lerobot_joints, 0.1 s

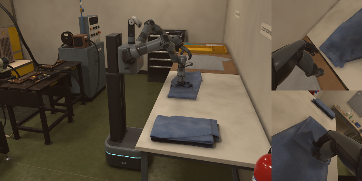R joints 116 13 -113 89 116 -89 173, 501 16 871, 0 -3 -100, 0 -100 3, 7, tips 17 36 123, 25 58 123, 6 61 124, -13 56 121. L joints -14 137 -35 97 20 31 97, 494 541 966, 0 0 -100, -98 18 0, 62, tips 16 -7 124, 27 -86 125, 6 -86 124, -16 -86 121. Torso joints 592. Base. Camera 600 -1950 1590, -24 90 -37, 97 25 -2
{"right_j1.pos": 116.2, "right_j2.pos": 12.8, "right_j3.pos": -113.4, "right_j4.pos": 88.7, "right_j5.pos": 115.8, "right_j6.pos": -89.2, "right_j7.pos": 172.6, "right_grip.pos": 7, "right_thumb_x.pos": 17.4, "right_thumb_y.pos": 35.8, "right_thumb_z.pos": 122.6, "right_index_x.pos": 24.5, "right_index_y.pos": 57.9, "right_index_z.pos": 123.4, "right_middle_x.pos": 5.6, "right_middle_y.pos": 60.5, "right_middle_z.pos": 124.0, "right_ring_x.pos": -13.3, "right_ring_y.pos": 55.6, "right_ring_z.pos": 120.8, "left_j1.pos": -14.0, "left_j2.pos": 136.8, "left_j3.pos": -35.4, "left_j4.pos": 96.6, "left_j5.pos": 20.0, "left_j6.pos": 30.6, "left_j7.pos": 96.6, "left_grip.pos": 65, "left_thumb_x.pos": 16.4, "left_thumb_y.pos": -7.3, "left_thumb_z.pos": 123.7, "left_index_x.pos": 27.1, "left_index_y.pos": -85.9, "left_index_z.pos": 124.8, "left_middle_x.pos": 5.6, "left_middle_y.pos": -85.9, "left_middle_z.pos": 124.4, "left_ring_x.pos": -16.1, "left_ring_y.pos": -86.0, "left_ring_z.pos": 121.0, "t1.pos": 592.3, "forward.pos": 0.0, "left.pos": 0.0, "turn_left.pos": 0.0}

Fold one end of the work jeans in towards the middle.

{"right_j1.pos": 116.0, "right_j2.pos": 11.4, "right_j3.pos": -113.5, "right_j4.pos": 86.9, "right_j5.pos": 116.6, "right_j6.pos": -88.6, "right_j7.pos": 172.0, "right_grip.pos": 0, "right_thumb_x.pos": 18.1, "right_thumb_y.pos": 43.4, "right_thumb_z.pos": 120.6, "right_index_x.pos": 24.6, "right_index_y.pos": 54.0, "right_index_z.pos": 122.1, "right_middle_x.pos": 5.6, "right_middle_y.pos": 58.1, "right_middle_z.pos": 123.1, "right_ring_x.pos": -13.6, "right_ring_y.pos": 55.1, "right_ring_z.pos": 120.7, "left_j1.pos": -14.1, "left_j2.pos": 136.8, "left_j3.pos": -35.3, "left_j4.pos": 96.6, "left_j5.pos": 20.0, "left_j6.pos": 30.7, "left_j7.pos": 96.7, "left_grip.pos": 65, "left_thumb_x.pos": 16.5, "left_thumb_y.pos": -6.9, "left_thumb_z.pos": 123.7, "left_index_x.pos": 27.6, "left_index_y.pos": -86.0, "left_index_z.pos": 124.8, "left_middle_x.pos": 5.6, "left_middle_y.pos": -86.1, "left_middle_z.pos": 124.4, "left_ring_x.pos": -16.6, "left_ring_y.pos": -86.2, "left_ring_z.pos": 121.0, "t1.pos": 591.8, "forward.pos": 0.0, "left.pos": 0.0, "turn_left.pos": 0.0}
